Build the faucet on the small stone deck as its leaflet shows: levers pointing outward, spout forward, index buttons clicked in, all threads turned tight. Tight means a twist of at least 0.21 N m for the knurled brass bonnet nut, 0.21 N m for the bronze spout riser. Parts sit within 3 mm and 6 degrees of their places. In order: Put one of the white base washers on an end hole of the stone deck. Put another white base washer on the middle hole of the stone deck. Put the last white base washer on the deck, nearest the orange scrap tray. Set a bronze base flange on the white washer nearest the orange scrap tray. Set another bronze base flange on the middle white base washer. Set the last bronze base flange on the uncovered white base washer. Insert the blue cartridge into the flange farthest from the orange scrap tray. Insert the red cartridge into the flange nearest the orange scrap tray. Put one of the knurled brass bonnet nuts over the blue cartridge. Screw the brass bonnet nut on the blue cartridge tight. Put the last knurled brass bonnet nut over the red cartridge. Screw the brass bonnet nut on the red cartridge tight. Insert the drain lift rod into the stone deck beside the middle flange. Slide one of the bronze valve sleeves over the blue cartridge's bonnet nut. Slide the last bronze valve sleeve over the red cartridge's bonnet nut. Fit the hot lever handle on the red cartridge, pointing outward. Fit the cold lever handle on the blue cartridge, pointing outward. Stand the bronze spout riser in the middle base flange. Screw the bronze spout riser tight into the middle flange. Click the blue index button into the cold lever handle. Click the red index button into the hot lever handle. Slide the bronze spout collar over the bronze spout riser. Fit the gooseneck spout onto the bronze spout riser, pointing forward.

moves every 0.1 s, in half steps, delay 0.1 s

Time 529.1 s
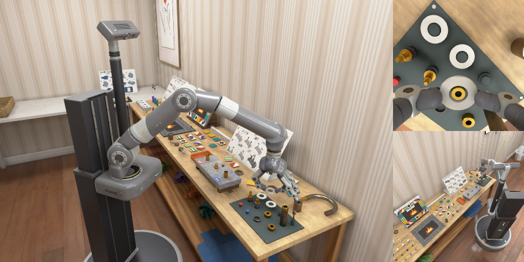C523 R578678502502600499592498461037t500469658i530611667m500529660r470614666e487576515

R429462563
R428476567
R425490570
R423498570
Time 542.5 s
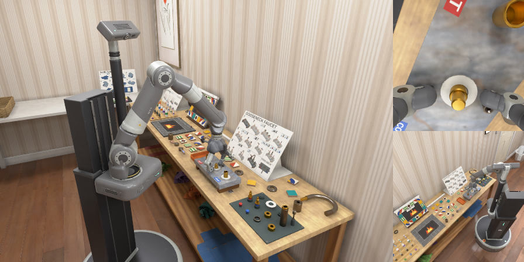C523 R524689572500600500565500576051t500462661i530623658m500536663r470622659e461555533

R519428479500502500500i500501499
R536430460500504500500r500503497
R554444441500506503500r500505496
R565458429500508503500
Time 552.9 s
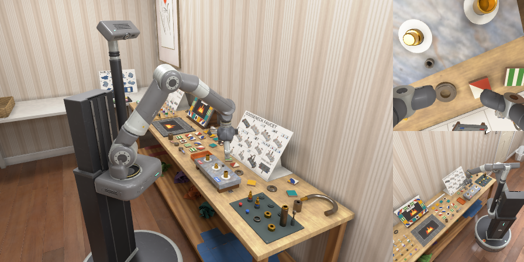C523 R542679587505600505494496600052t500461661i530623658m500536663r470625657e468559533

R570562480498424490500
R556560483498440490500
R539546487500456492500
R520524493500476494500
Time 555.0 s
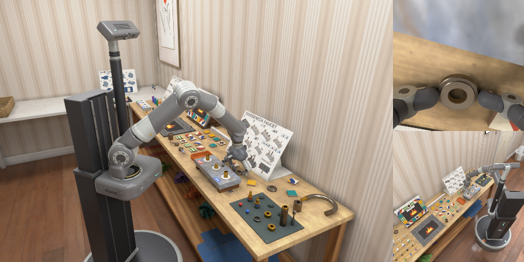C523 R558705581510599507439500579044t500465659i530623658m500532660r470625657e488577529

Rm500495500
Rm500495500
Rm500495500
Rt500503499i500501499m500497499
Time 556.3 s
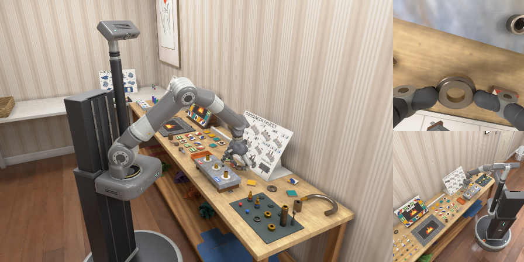C523 R558694582510599507439500579042t500463659i530608670m500529661r470610669e483572527

R448424515i500499500r500493504
R427448523i500499500r500494503
R413470527499498501500i500496502r500495503
R406488528
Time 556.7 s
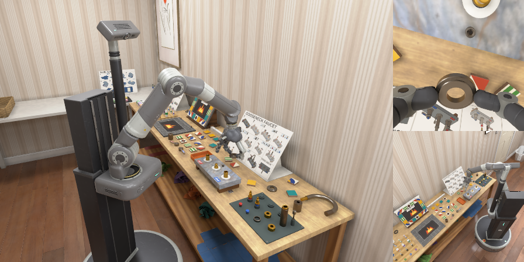C523 R547677585510599508439500579042t500463659i530604672m500529661r470601674e471561527

R404498529i500495503r500497501
R404500529501498501500
R408498527
R423498522i500499500r500498501
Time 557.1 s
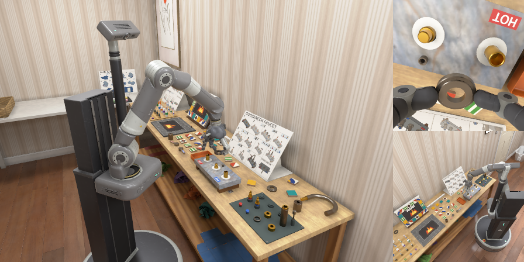C523 R526676591510599508438500578042t500463659i530599675m500529661r470597676e459554529

R444500517
R469500510
Ri500498501
hold
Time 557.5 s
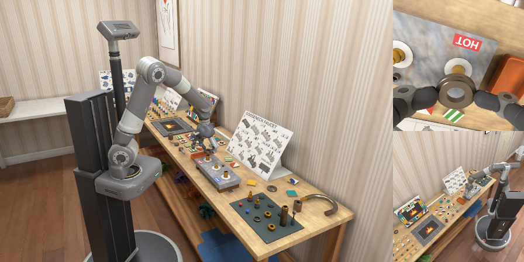C523 R513676595510599508438500578042t500463659i530598675m500529661r470595676e452550530

hold
hold
R499512501499498501500
R500524503
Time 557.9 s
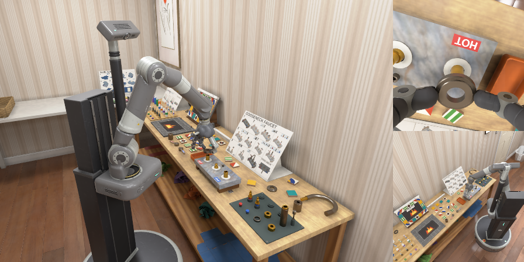C523 R513676595510599508438500578042t500463659i530596676m500529661r470595676e452550530

R501526501500500503500
R500522500
R499526499
R497532500
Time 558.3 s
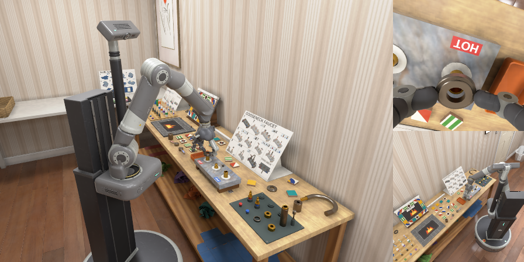C523 R513681596508599508437499578042t500463659i530596676m500529661r470595676e456553531

R500534500
R500532500
R500518500
hold
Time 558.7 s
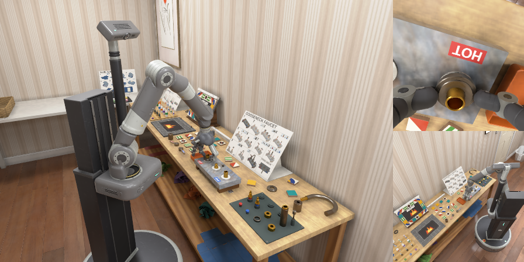C523 R513689596508599507437499578042t500463659i530596676m500529661r470595676e461555532

hold
Rt500509496m500486493
Rt500503499m500495498
Rt500499501m500501500
Rt500498503m500502500
Rt500496506m500504500
Rt500495507m500505500
Rt500497506
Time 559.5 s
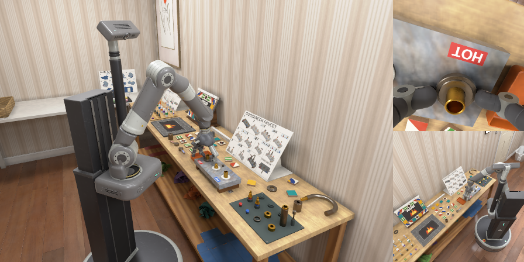C523 R513689596508599508437499578046t500461662i530596676m500530661r470595676e461555532

Rt500499502i500507497m500505503r500507497
Rt500497501
Rt500499499i500505497m500503502r500506497
Rt500498498
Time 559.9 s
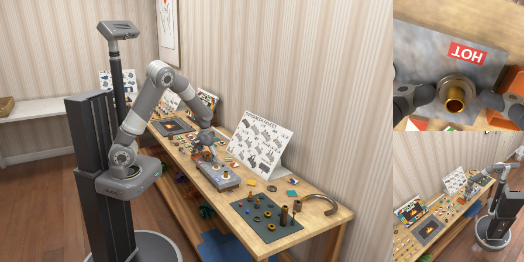C523 R513689596508599507437499578053t500460666i530601674m500536663r470600675e461555533

Rt500500497
R501498499t500500496
R500472500
R503446497500504500500t500501499i500510494m500501501r500510494
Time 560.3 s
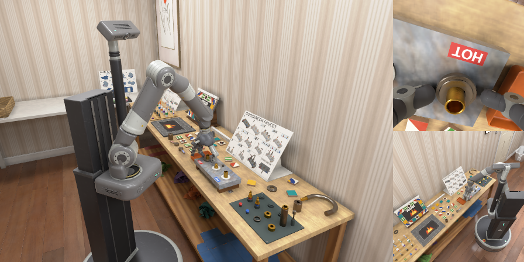C523 R513689596508599507437499578054t500459663i530602673m500537663r470602673e461555532

R519442485501524501500t500501499i500515490r500515490
R541454473503548506500t500501500i500516489m500500501r500515490
R559474462505568507500i500513490m500499500r500513490
R567490456503580508500i500509493r500509493
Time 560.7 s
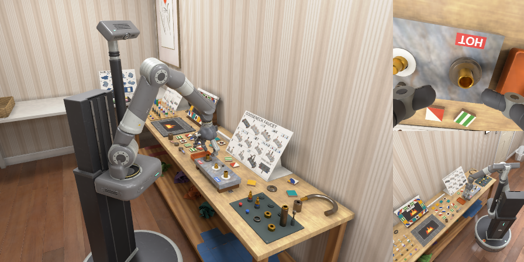C523 R517678592508599507453497588054t500461661i530615665m500538664r470615665e455552530

R571498454503586508500r500506495
R574500451503586506500i500503497r500503497
R571500451503584506500r500501499e526516510
R570500453503584506500i500501499r500501499
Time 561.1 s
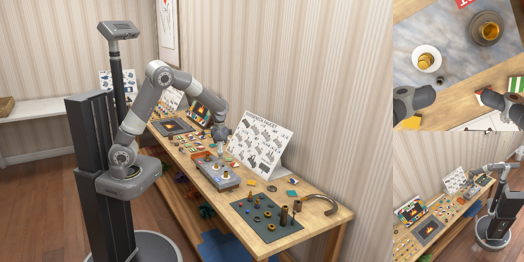C523 R533676582506600506516493598053t500461662i530624658m500537664r470624658e461555530

R573500453503584506500r500504496
R571500451503586506500r500504497
R571500451500586506500
R571500454500584506500r500502498
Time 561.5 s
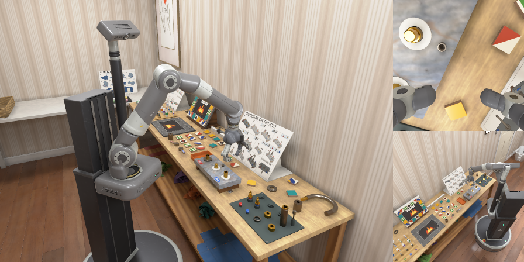C523 R549676571504600505574494567053t500461662i530625657m500537664r470623659e468559532

R571504454500584503500
R571510451500584503500
R571518451500584503500
R571526451500584503500
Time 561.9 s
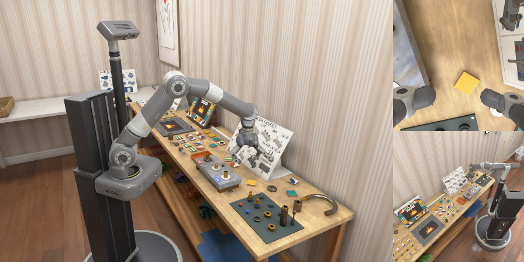C523 R565677561502600503600498507053t500461662i530625657m500537664r470625656e477567534

R571532451499584501500
R571538454499586501500
R571546454499586501500
R570548453500582500500
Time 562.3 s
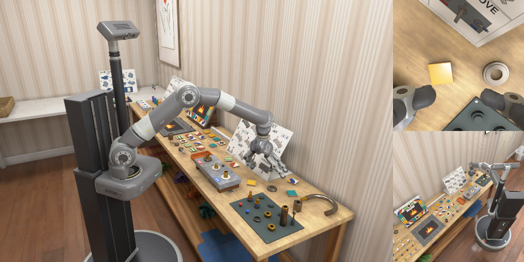C523 R581684550500600501583500444053t500461662i530625657m500537664r470625656e490580536

R558540460499568499500
R543530471499550499500
R523516486499526499500
R508504494499508499500
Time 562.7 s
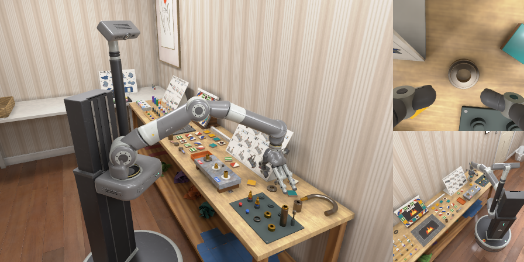C523 R594693542499600500543501410053t500461662i530625657m500537664r470625656e500596537

R500498500
hold
R500502500t500501500m500499500
R500510500t500501499m500500499
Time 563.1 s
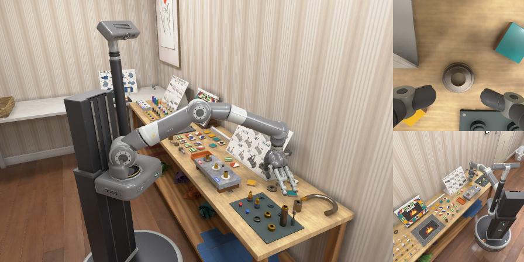C523 R595694541500600500540500408053t500461662i530625657m500537664r470625656e500597537

R499522499
R500538497m500500499
R501546499
R500540500
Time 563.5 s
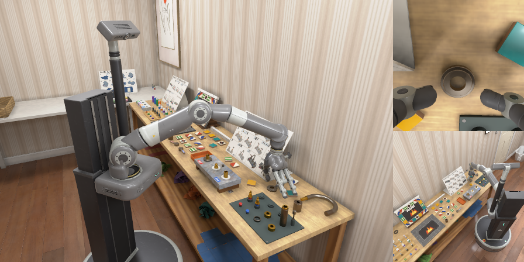C523 R595699541500600500540500408052t500462661i530625657m500537663r470625656e501599537

R500524500
R500512500
hold
hold
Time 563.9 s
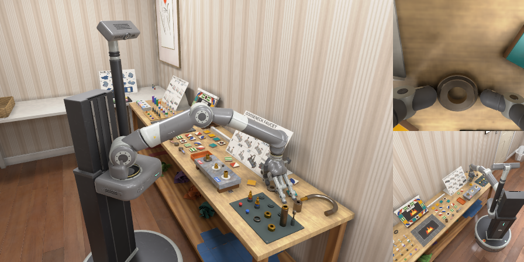C523 R595705541500600500540500408051t500462660i530625657m500536663r470625656e503602537

Rt500503497m500496497
Rt500504497m500495497
Rt500504498
Rm500497499
Rt500497502m500495500
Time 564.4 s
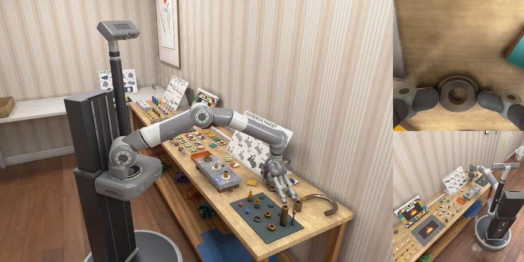C523 R595705541500600500540500408044t500465658i530625657m500532660r470625656e503602537

Rt500499502i500499501m500496499r500499501
R500498500t500501501i500496504m500495498r500495504
R499492501t500504498i500494505r500494505
R497482500500498500500i500493505r500494505
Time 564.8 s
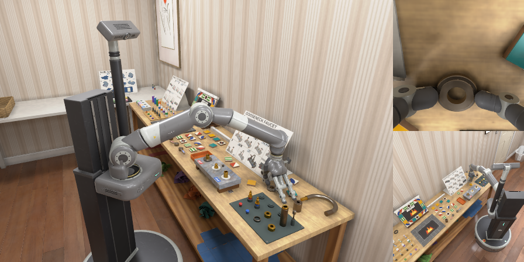C523 R595705541500600500540500408042t500464659i530623658m500529660r470622659e503602537

R487464505500490500500i500496503m500496499r500494505
R474448511500480500500t500504499i500495504m500494499r500494505
R454430521500462500500t500504499i500495504m500494499r500494504
R451438521500460500500t500505501i500507494m500497502r500508493
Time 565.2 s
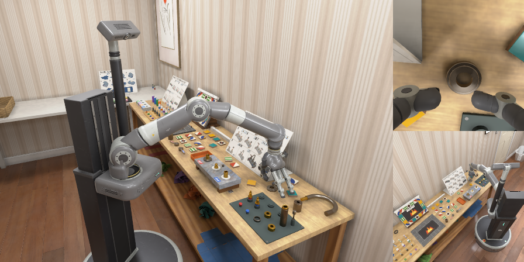C523 R591696543500600500551500414033t500468657i530616664m500524658r470615665e499595537

R472468513500478500500t500504501m500497502
Rt500504501m500497502r500510492
R501504499t500504500m500496500
Rt500505500m500495500
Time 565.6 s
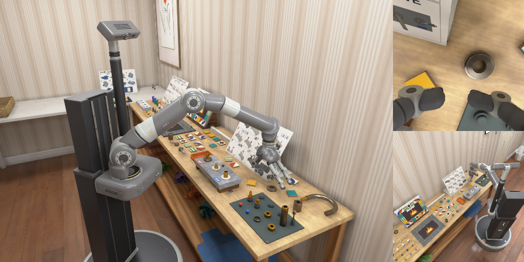C523 R586690545501600500563500422025t500472658i530623658m500520660r470624657e493585537

Rt500505500m500495500
R500500500t500504500m500495500
Rt500504500m500495500
Rt500504499m500495500
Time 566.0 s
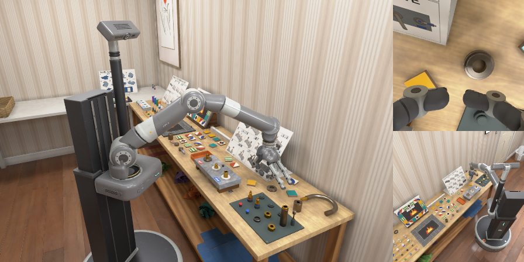C523 R586690545500600500563500422014t500477658i530624657m500515660r470625657e493585537

Rt500505499m500495500
Rt500505499m500495500
Rt500505500m500495500
Rt500504500m500497500
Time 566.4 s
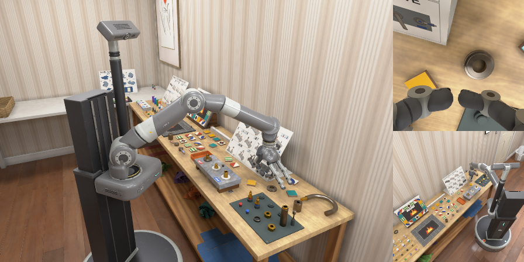C523 R586690545500600500563500422004t500482658i530624657m500509660r470625657e493585537

R510498495500508500500t500494500m500512500
R533492484500528500500t500485500m500522500
R544500478500538500500t500478502m500528503
R539528481500532500500t500482503
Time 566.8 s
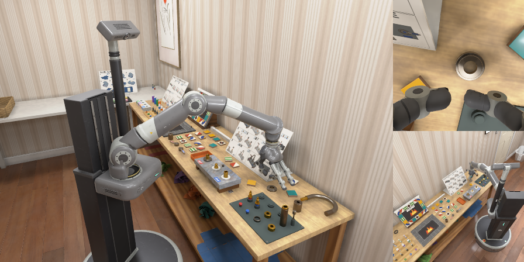C523 R590689543500600500551500414022t500476658i530624657m500521660r470625657e495588537

R524538489500520500500
R511522497
R501502499501502499500
hold
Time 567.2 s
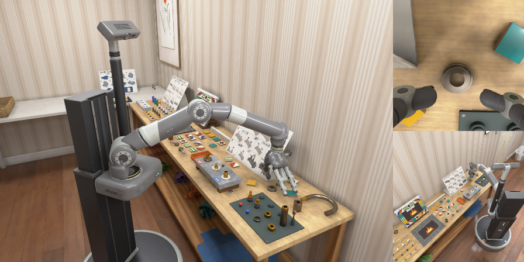C523 R595694541500600500540500408051t500462660i530624657m500536663r470625657e500597537

R500500500
R501504501
R500514503
R499528501
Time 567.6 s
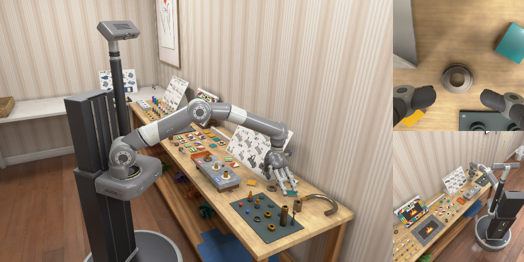C523 R595695541500600500540500408052t500461661i530624657m500537663r470625657e500597536

R500542500
R500546500
R500536500
R499520499
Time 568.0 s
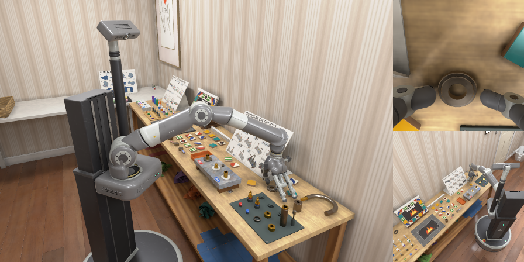C523 R595704541500600500540500408052t500461661i530624657m500537663r470625657e502600537

R499508499
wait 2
R500500500t500506497m500495497
R500498500
hold
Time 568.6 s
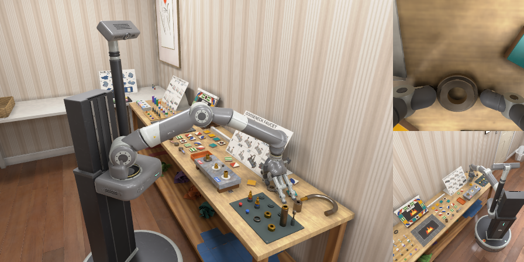C523 R595705541500600500540500408051t500462661i530624657m500536662r470625657e502601537

Rt500498500m500495499
Rm500495500
Rt500496502m500495500
Rt500501500i500500501m500497499r500499501
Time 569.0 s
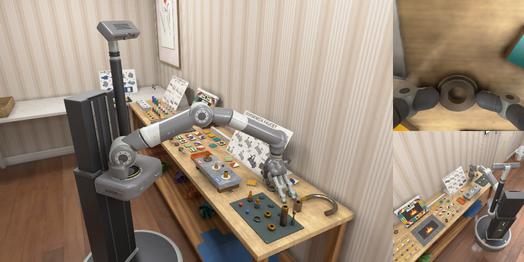C523 R595705541500600500540500408042t500464658i530624657m500530660r470625657e502601537

Rt500503499i500496503m500497498r500495504
Rt500505497i500495505m500496498r500493505
Ri500493506r500493505
R500494500i500494505m500495498r500495504
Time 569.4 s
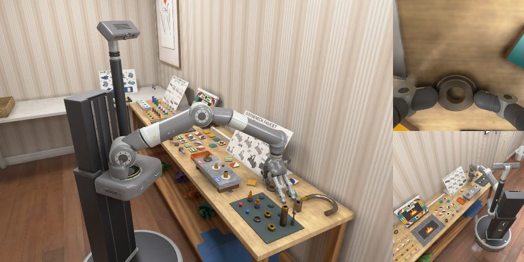C523 R595705541500600500540500408041t500464659i530621660m500528660r470621660e502601537

R500486500t500505498i500496503m500494498
R500468500i500496503m500493497r500497503
R496452502500496500500t500505498i500496503m500492497r500495504
R475436510500480500500t500506498i500495503m500491497r500494504
